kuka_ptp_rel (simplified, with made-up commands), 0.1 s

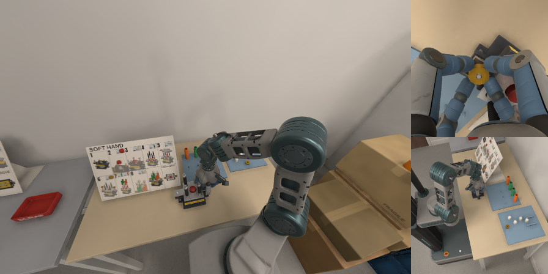R joints 57 -102 8 125 0 47 -37, 370 78 108, 1 1 -100, 15 99 1, 27, tips 0 -23 156, 22 0 158, 0 22 158, -24 0 158. Torso joints 588. Base. Camera 23 149 748, 74 -13 -67, -17 -99 0

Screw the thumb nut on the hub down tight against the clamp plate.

PTP_REL {A1 -0.10, A2 0.02, A3 0.11, A4 -0.07, A5 0.01, A6 -0.03, A7 0.07}
GRIP(40.0)
SET_thumb({thumb_x 0.0, thumb_y -5.0, thumb_z 1.0})
SET_index({index_x 6.3, index_y 0.0, index_z 0.2})
SET_middle({middle_x 0.0, middle_y 5.5, middle_z 0.3})
SET_ring({ring_x -4.3, ring_y 0.0, ring_z 0.2})
